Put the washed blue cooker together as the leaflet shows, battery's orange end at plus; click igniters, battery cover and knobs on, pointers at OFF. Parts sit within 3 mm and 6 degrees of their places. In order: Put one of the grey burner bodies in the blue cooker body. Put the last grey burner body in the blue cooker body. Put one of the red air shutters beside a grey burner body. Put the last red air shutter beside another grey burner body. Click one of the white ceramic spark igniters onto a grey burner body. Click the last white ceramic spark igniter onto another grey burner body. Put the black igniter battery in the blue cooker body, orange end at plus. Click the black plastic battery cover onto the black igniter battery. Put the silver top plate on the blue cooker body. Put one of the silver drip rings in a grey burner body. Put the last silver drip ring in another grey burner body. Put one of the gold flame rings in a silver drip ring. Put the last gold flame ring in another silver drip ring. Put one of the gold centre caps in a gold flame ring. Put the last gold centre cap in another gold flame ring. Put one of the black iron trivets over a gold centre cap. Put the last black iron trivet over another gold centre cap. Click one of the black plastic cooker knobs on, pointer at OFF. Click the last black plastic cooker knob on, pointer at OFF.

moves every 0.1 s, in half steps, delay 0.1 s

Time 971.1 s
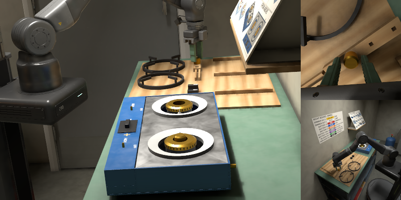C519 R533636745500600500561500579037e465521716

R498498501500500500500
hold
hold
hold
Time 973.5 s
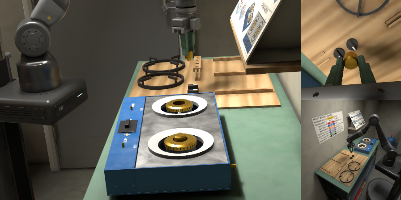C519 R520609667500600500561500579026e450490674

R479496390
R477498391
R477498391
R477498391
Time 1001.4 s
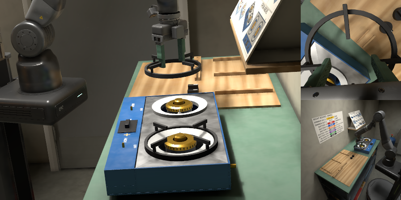C519 R505605627500600500575500566074e441485654

R505510393
R503516394
R501522399
R501530417498498501500
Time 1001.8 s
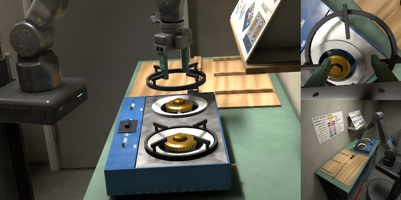C519 R506608604500600501575500566074e447490642

R503536438
R502532463
R500524482
R498512496
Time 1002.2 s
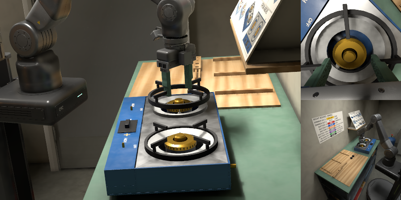C519 R507615589499600500574501567074e452496634

R498502501
hold
hold
hold
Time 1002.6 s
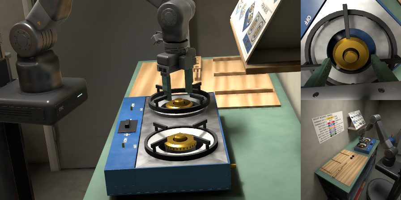C519 R507617589499600500574501567074e453497633

R498498501
R498500501
R499502503
R499504503
R498506501
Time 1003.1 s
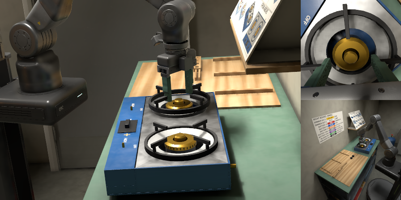C519 R507618589499600500574501567074e454497633

R498508501
R498508501
R498506501
R498504501
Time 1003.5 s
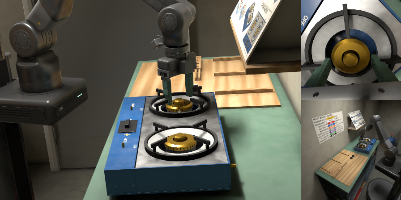C519 R507621589499600500574501567074e455499632

R498502501
hold
hold
R498496501500500500490
hold
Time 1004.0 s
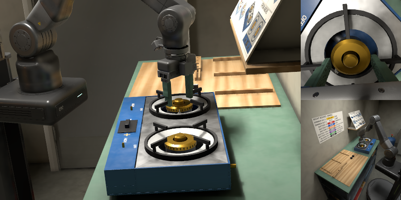C519 R507622589500600500574500567074e455499632

hold
hold
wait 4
R497500504
hold
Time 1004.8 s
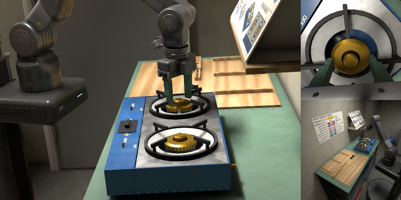C519 R507621589499600500574500567064e455499632

hold
hold
R498486501
R499474503
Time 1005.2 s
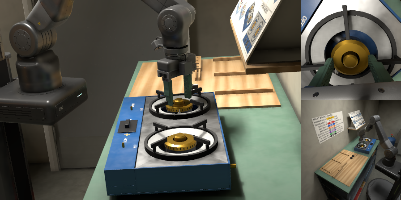C519 R507621589499600500574500567064e455499632

R499466507
R501468515500496500500
R505474538500490500500
R511480564500484500462
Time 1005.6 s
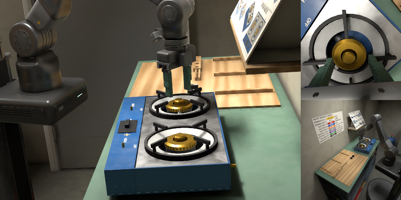C519 R507615591499600500573500568064e452496634

R517484588500478500500
R519488602500474500500
R521492610500472500500
R521496610502470499500
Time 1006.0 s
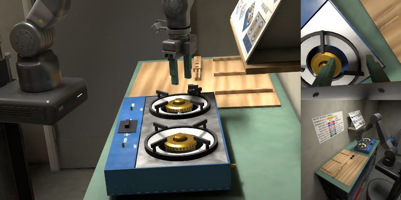C519 R511612610499600499561501580045e451492644

R521498610502470499500
R521498610502472499500
R521502610502472499500
R520506608502472499500
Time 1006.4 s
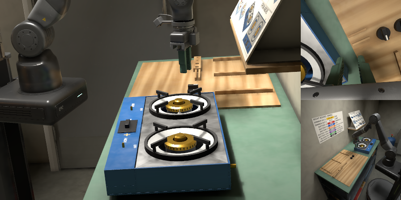C519 R516612634500600500542500591026e451491655

R519514606500472500500
R519524605500472500500
R519538600502474499500
R516550590502476499500
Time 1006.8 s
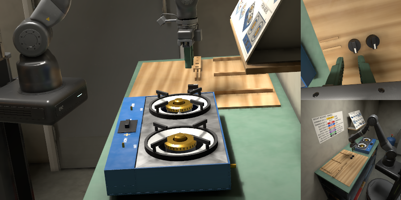C519 R520616656500600499522501597026e454492666

R511562566502482499500
R506566544502488499500
R504554521502494499500
R500536509
